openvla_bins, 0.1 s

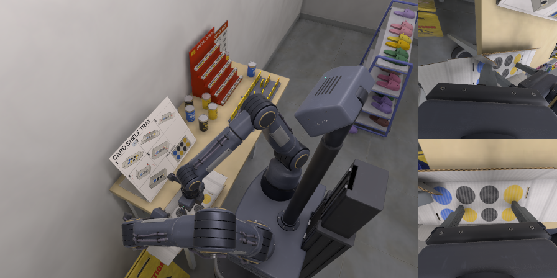R -62 264 1079, 2 62 79, 48 -70 54, 110. L -152 308 1018, 31 13 94, 43 -90 -1, 0. Base. Camera 1851, -2 -62 -79

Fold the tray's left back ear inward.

128 128 128 128 128 128 255 130 125 116 128 128 128 0 128 128 128
